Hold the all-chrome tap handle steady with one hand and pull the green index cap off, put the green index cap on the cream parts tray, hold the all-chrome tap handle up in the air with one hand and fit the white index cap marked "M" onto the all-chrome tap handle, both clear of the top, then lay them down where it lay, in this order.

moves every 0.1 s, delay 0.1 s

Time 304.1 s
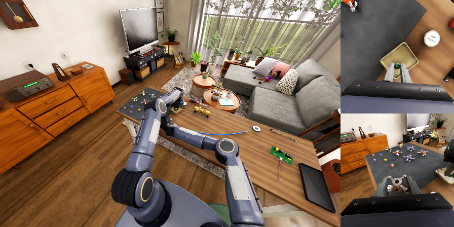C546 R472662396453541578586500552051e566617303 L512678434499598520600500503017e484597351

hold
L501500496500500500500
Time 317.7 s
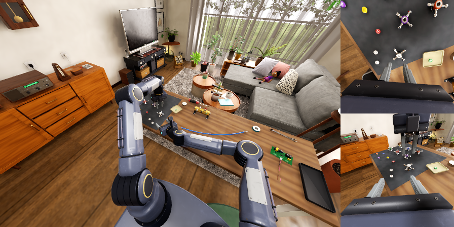C546 R483654378453541578586500552071e586614300 L477652417500600500586500552032e460571341

hold
hold
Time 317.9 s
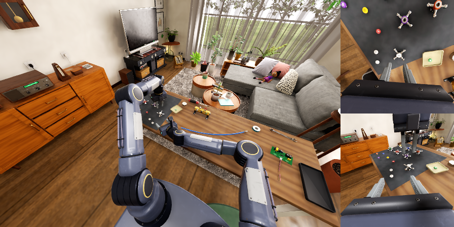C546 R483654378453541578586500552071e586614299 L477652417500600500586500552032e460571341

hold
hold
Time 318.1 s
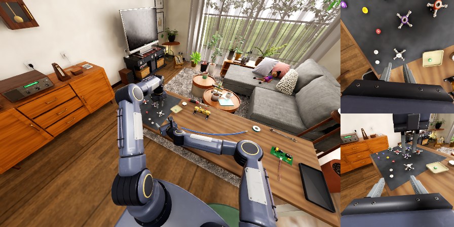C546 R483654378453541578586500552071e586614299 L477652417500600500586500552032e460571341

hold
hold
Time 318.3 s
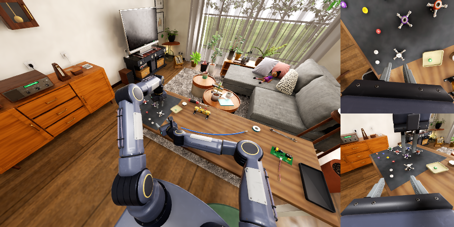C546 R483654378453541578586500552071e586614299 L477652417500600500586500552032e460571341

hold
L501500497
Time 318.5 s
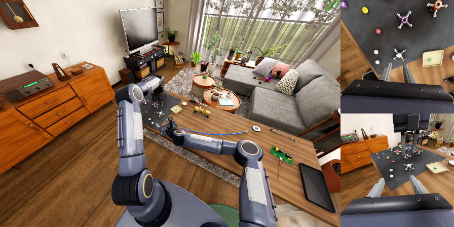C546 R483654378453541578586500552071e586614299 L477652417500600500586500552032e460571341

done
